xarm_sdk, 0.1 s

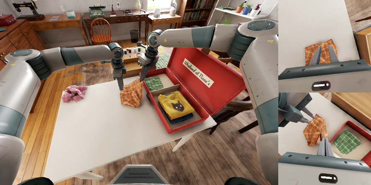R 665 -20 132, 0 24 -97, 71 -68 -17, 2. L 655 123 67, 0 0 -100, 100 1 0, 30. Base. Head 0 48. Camera 136 0 587, 67 0 -75, 0 -100 0
right.set_servo_cartesian([665.0, -20.2, 132.4, -169.9, -9.9, 44.3])
right.set_gripper_position(12)
left.set_servo_cartesian([655.3, 123.2, 67.1, 179.9, 0.0, 90.3])
left.set_gripper_position(197)
base.move(0.0, 0.0, 0.0)
head.move(0.0, 48.0)

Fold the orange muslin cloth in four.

right.set_gripper_position(0)
left.set_servo_cartesian([667.3, 126.4, 61.0, 179.9, 0.0, 93.3])
